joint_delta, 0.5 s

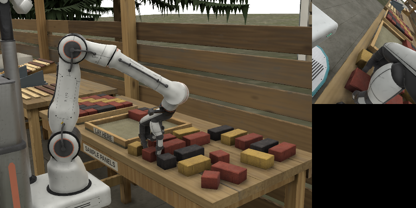R joints 28 3 119 2 97 -163, 406 -70 45, 0 1 -100, -6 100 1, 37, tips 22 26 177, 21 107 178, 9 62 105, -14 57 94, -30 55 85. Torso joints 352. Base. Camera -466 -1337 630, 56 79 -25, 81 -59 -3

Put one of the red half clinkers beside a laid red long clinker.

R501500501500499499479t503537491i504465492m500500495r500500496l500500496 B500500500
